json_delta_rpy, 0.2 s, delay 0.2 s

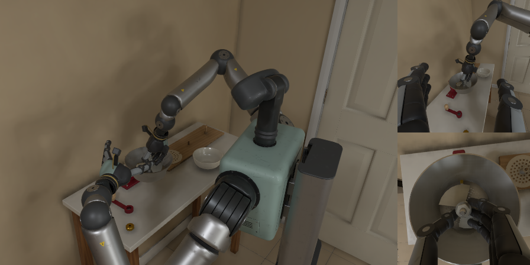R 550 -127 174, 36 -7 -93, -20 -98 0, 18, tips 0 -18 145, 23 16 146, 0 18 147, -23 13 145. L 449 141 378, 28 -96 -7, -94 -26 -21, 126, tips 0 76 145, 23 -74 147, 0 -74 147, -23 -74 147. Base. Camera -158 891 1010, 38 -78 -49, -89 -45 4

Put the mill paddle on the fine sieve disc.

{"right": {"position": {"x": 0.0, "y": 0.0, "z": 0.5}, "rotation": {"roll": -0.4, "pitch": 0.4, "yaw": 0.7}, "thumb": {"thumb_x": 0.0, "thumb_y": -6.1, "thumb_z": 1.8}, "index": {"index_x": 0.0, "index_y": 3.0, "index_z": 0.5}, "middle": {"middle_x": 0.0, "middle_y": 6.5, "middle_z": 1.1}, "ring": {"ring_x": 0.0, "ring_y": 1.5, "ring_z": 0.0}}}
